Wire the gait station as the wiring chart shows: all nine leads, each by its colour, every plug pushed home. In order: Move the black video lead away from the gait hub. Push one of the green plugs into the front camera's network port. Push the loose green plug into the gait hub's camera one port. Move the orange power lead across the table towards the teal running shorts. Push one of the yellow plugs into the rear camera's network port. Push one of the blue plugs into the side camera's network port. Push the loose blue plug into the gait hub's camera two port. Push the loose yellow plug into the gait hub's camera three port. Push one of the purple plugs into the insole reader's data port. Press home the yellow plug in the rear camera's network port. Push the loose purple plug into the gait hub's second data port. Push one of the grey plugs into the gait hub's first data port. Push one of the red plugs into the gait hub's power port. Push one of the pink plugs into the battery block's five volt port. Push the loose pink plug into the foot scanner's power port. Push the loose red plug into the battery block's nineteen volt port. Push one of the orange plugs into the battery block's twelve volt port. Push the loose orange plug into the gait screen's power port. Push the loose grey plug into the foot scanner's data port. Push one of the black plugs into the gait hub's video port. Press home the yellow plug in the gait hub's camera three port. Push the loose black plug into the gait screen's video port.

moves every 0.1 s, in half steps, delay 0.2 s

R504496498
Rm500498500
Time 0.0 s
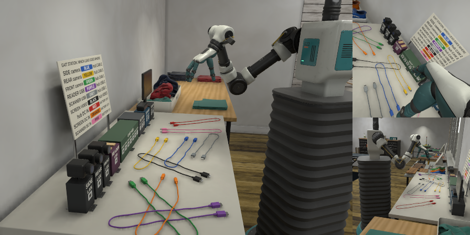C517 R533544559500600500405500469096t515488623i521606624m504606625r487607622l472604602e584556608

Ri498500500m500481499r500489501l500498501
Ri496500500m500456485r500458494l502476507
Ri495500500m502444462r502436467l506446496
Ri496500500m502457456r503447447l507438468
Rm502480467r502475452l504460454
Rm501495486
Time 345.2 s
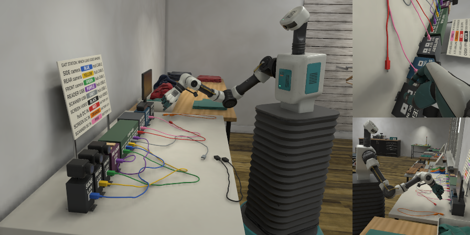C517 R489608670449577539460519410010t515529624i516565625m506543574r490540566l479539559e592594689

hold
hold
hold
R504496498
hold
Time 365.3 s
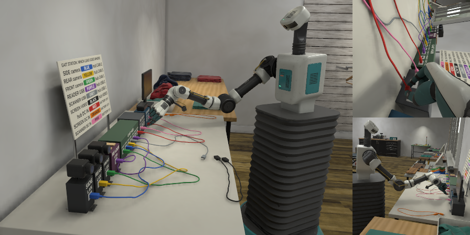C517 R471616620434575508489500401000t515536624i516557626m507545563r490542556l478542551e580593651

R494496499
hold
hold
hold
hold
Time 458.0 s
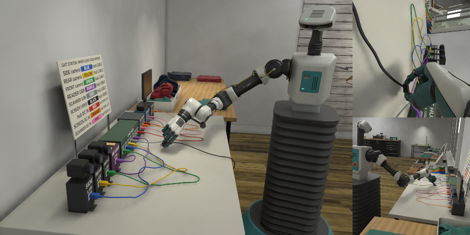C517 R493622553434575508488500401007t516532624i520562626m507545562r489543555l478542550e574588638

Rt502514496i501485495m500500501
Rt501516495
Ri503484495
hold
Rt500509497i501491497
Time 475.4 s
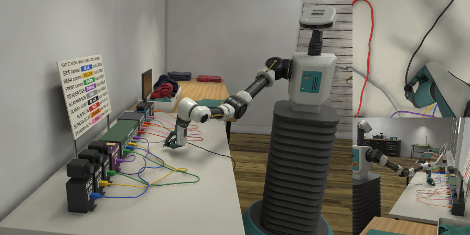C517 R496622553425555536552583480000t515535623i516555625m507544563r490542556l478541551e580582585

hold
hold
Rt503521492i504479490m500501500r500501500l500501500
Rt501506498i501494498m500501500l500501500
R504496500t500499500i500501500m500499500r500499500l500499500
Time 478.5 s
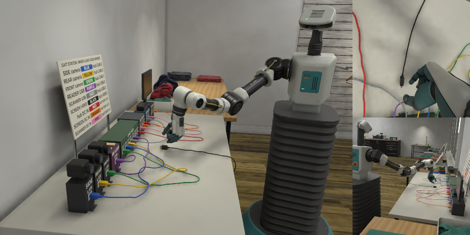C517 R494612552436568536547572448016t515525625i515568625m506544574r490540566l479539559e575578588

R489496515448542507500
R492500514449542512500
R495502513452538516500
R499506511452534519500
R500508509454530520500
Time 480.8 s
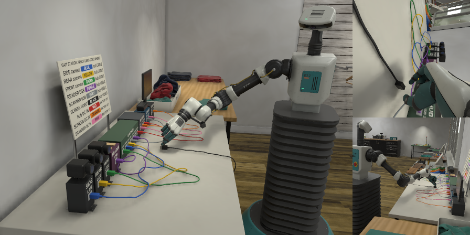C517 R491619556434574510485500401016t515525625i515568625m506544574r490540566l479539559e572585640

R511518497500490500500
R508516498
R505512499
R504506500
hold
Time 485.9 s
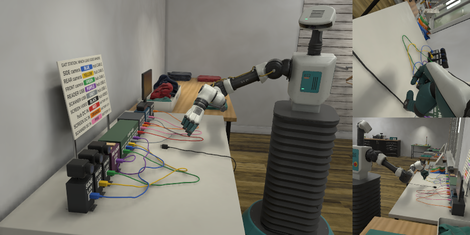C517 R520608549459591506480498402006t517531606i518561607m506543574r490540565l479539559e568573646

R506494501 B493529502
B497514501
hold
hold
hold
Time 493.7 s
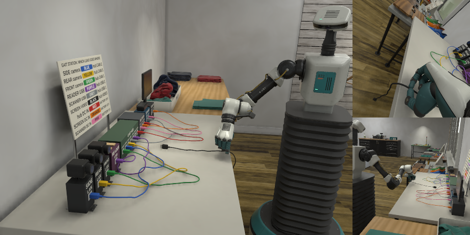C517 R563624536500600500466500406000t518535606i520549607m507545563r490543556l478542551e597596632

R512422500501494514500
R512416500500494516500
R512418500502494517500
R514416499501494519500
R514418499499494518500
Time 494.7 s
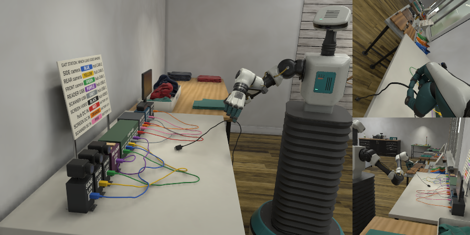C517 R567584536472596497476490403000t518535606i520549607m507545563r490543556l478542551e587586624

R512418500493494517500i501493496
R509416500493494517500
R507416499493494517500
R505416499491494516500t500508496
R504418500491494516500
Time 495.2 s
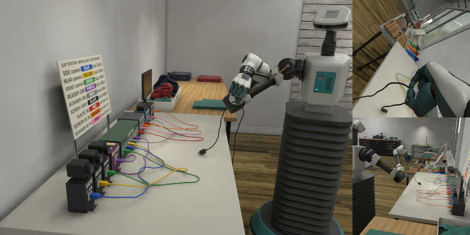C517 R568565536460591490483482403000t518535607i520549607m507545562r490543556l478542551e585583617

R503418502491492516500
R503416499491492516500
R501418498490494513500
R499418497489494515500
R500418500487492515500
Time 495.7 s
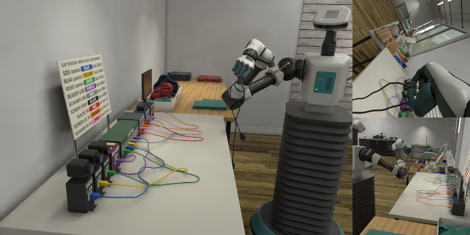C517 R568541536448583479493471405000t518535607i520549608m507545562r490543556l478542551e582575605

R499418502485492514500
R498424503488492514500
R500432500491494511500
R501444498494496506500
R502456497496498502500
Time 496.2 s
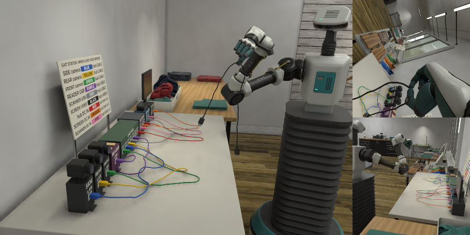C517 R566523536441574467503461408000t518536607i519549608m507545562r490543556l478542551e579567602

R503472499
R504486500499500502500
hold
R504496500
hold
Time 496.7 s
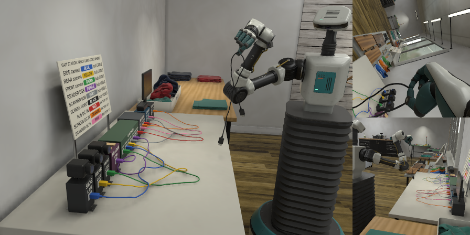C517 R566514535439571464506458409000t518535607i519549608m507545562r490543556l478542551e580564593

hold
hold
hold
hold
hold
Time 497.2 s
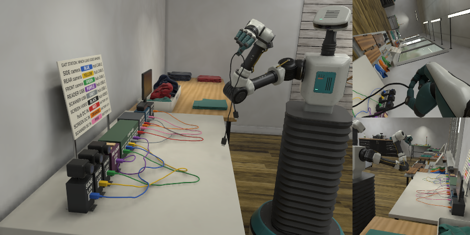C517 R566514535439571464506458409000t518535607i519549608m507545562r490543556l478542551e580564593

hold
hold
hold
hold
hold
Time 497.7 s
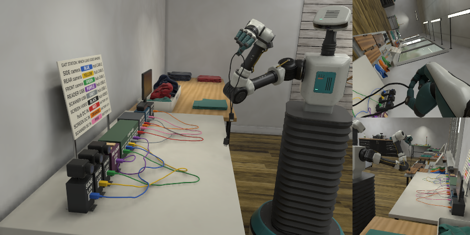C517 R566514535439571464506458409000t518535607i519549608m507545562r490543556l478542551e580564593

hold
hold
hold
hold
hold
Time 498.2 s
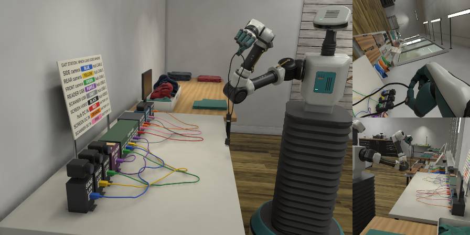C517 R566514535439571464506458409000t518535607i520549608m507545562r490543556l478542551e580564593

hold
hold
hold
hold
hold
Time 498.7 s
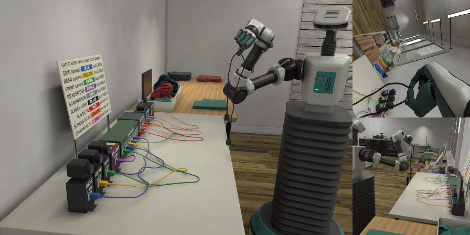C517 R566514535439571464506458409000t518535607i520549608m507545562r490543556l478542551e580564593

hold
hold
hold
hold
hold
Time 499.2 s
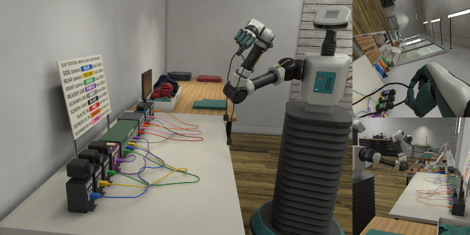C517 R566514535439571464506458409000t518535607i520549608m507545562r490543556l478542551e580564593

hold
hold
hold
hold
hold
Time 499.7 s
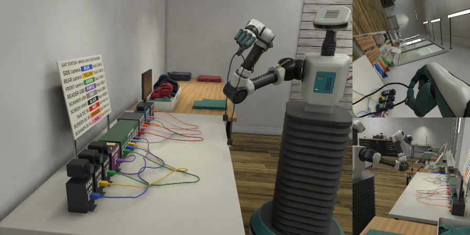C517 R566514535439571464506458409000t518536607i520549608m507545562r490543556l478542551e580564593

hold
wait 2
R479494504504500500500
R456494509511502501500
R441494515515510506500
R443492511517514510500
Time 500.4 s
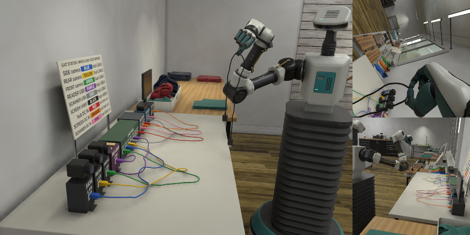C517 R564514535439571464506460409000t518536607i520549608m507545562r490543556l478542551e579563595

R443494507522514510500
R442494508524512507500
R439494514525510505500
R437492517524508502500
R437494514525508500500
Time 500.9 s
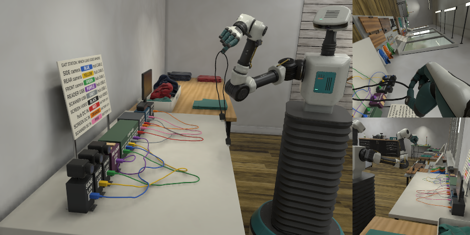C517 R546513539432572485498478402000t518536607i520549608m507545562r490543556l478542551e582557585

R437494513528508500500
R440496512531506499500
R443496516531506499500
R442498520531504499500
R442500525533502498500
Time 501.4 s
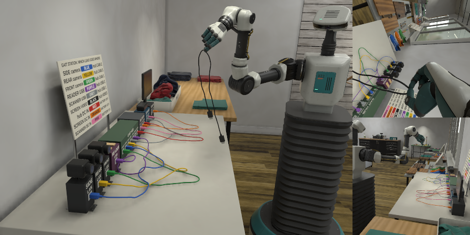C517 R530513543432574505493500400000t518536607i520549608m507545562r490543556l478542551e584549578

R445504528535500499500
R445506531537498500500
R449508533537496500500
R451510537539494499500
R457512540539490499500
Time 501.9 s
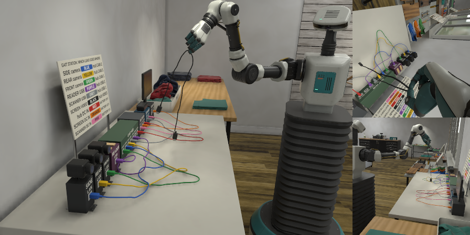C517 R514515550434570528492530405000t518536607i520549607m507545562r490543556l478542551e586536574

R460514542542484499500
R462514543537488500500
R465514542529494502500
R468512537520498502500
R476508530511500501500
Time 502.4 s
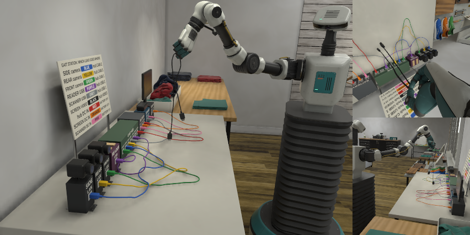C517 R501519561432558545501561421000t518536607i520549607m507545562r490543556l478542551e586525575

R487502518
hold
hold
hold
hold
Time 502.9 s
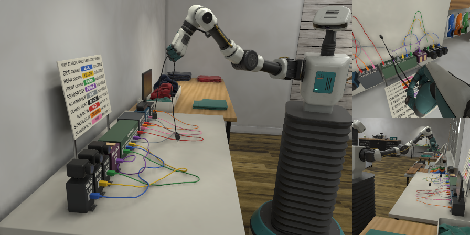C517 R494521567431553549501569427000t518536607i520549607m507545562r490543556l478542551e585523577

hold
R507496504
hold
hold
R506496501
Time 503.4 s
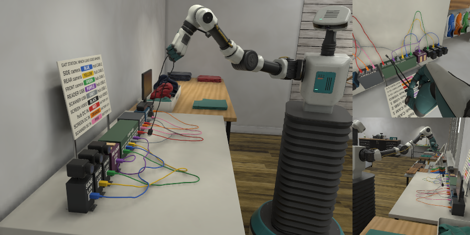C517 R495521567431553549501569427000t518536607i520549607m507545562r490543556l478542551e585523577

hold
hold
hold
hold
hold
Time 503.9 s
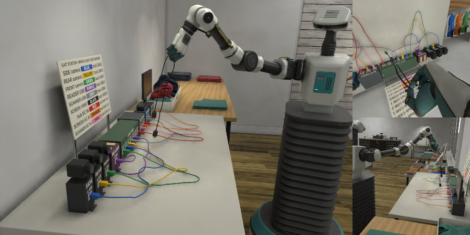C517 R495521567431553549500569427000t518536607i520549607m507545562r490543556l478542551e585524577

hold
hold
hold
R514516487498500499500
R523538472497500498500
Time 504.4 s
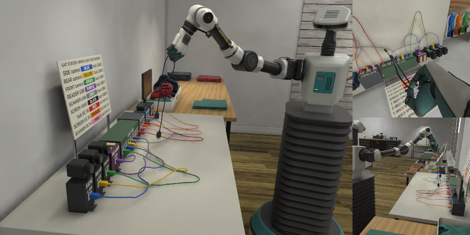C517 R495521567431553549501569427000t518536607i520549607m507545562r490543556l478542551e585524577

R530556460496500495500
R533560454494500490500
R537562452495502485500
R538562450497504482500
R539564448497504485500
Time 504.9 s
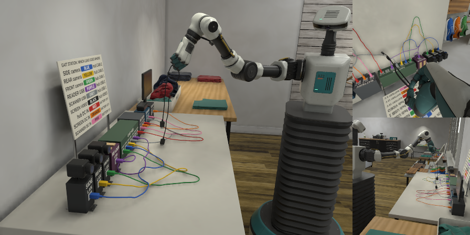C517 R500532559433557547503566425000t518536607i520549607m507545562r490543556l478542551e585535575

R539564448495502488500
R539564448492500491500
R539564448491500492500
R538564450491500492500
R539564448492500491500
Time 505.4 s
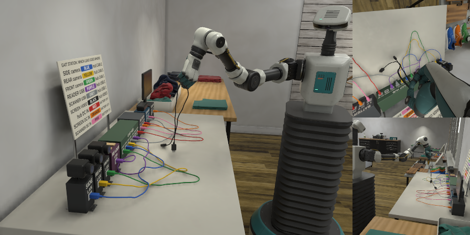C517 R511552543442568546510562422000t518536607i520549607m507545562r490543556l478542551e589549571

R539564448492500491500
R537562447491500492500
R539564448490498494500
R539564448490498494500
R539564448489498491500
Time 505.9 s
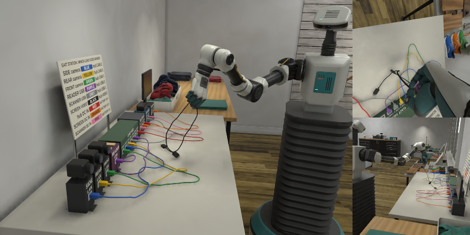C517 R520571529448575540515554417000t518536607i520549607m507545562r490543556l478542551e594560569

R537564447489498491500
R539566448488498493500
R538564450488498493500
R538562450486498492500
R539564448487498490500
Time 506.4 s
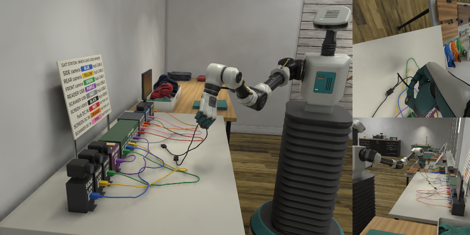C517 R530589514452582532519545413000t518536607i520549607m507545562r490543556l478542551e600569567

R539564448486500492500
R539564448486500492500
R538564450483498493500
R538564450481498494500
R536564454482500495500
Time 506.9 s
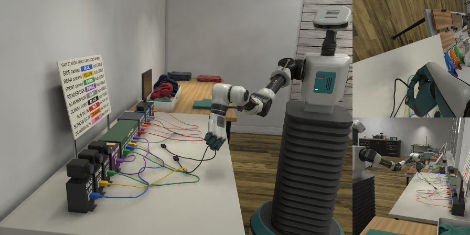C517 R540607500459589521523533408000t518536607i520549607m507545562r490543556l478542551e605575566

R532562456484500496500
R527554465489500496500
R521546475492500498500
R514534483494500499500
R512528491497498498500
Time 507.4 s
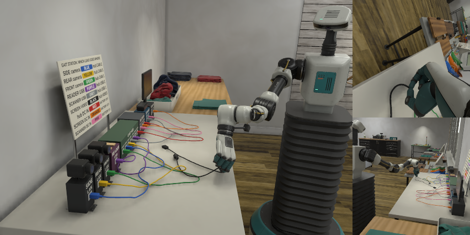C517 R548624488464593510525520405000t518536607i520549608m507545562r490543556l478542551e610578564

R506512497
hold
Rt500507497i501494496
Rt500505498i501496497m500500501
Rt500504498m500500502r500499501l501500501
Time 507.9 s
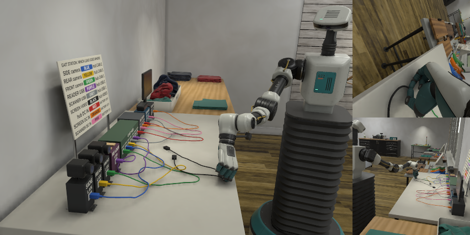C517 R549630486465593507526517405000t518536607i520549607m507545562r490543556l478542551e611578563

Rt500505498r500499502
Rt500503498i500497498m500499503
R502496501t499498499i499507500m500499505r500500502l500500503
R502494501t499491501i498517501m500498508r500498506l501498505
Rt499489501i497520500m500499508r500499504l501497505
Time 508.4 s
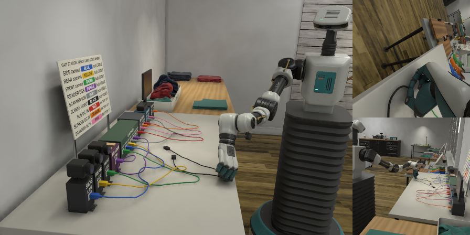C517 R549629486465593507526517405000t518536607i520549608m507545565r490542558l479542552e611578563

R503492502i497518500m500500505r500499503l501498505
R503490502t500496500i498513500r500500502
R503480502t500499499r500500502l500500502
R503464502i500499500r500500502
R502444504i500496500r500500502
